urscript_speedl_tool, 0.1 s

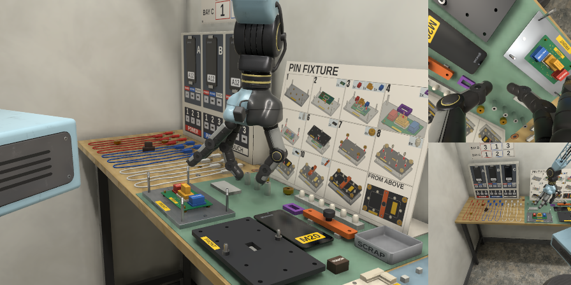R 75 267 846, -4 100 2, -90 -5 43, 27, tips 0 -26 176, 30 122 159, 0 24 178, -30 124 157. Base. Camera 350, 0 23 97, 100 0 0

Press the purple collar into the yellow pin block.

speedl(in_tool([-0.098, -0.178, 0.004, 0.03, -0.02, 1.26]), a=5)
rq_move(210)
set_thumb([0.000, 0.000, 0.000])
set_index([0.000, 0.000, 0.000])
set_middle([0.000, 0.000, 0.000])
set_ring([0.000, 0.000, 0.000])
set_base([0.000, 0.000, 0.00])
